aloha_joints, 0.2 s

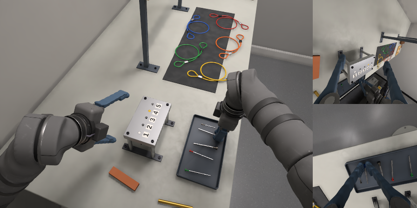R joints 77 3 -97 38 -119 90 97, 675 -66 19, 0 0 -100, -100 -4 0, 6. L joints 14 27 -20 137 148 122 81, 514 223 159, 71 1 -71, 71 1 71, 124. Camera 282 -23 650, 53 27 -80, 45 -89 0
[0.247, 0.463, -0.343, 2.394, 2.588, 2.136, 1.413, 1.00, 1.351, 0.054, -1.689, 0.668, -2.072, 1.577, 1.698, 0.05]

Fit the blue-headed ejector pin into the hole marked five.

[0.247, 0.463, -0.343, 2.394, 2.588, 2.136, 1.413, 1.00, 1.368, 0.067, -1.690, 0.696, -2.072, 1.592, 1.706, 0.05]
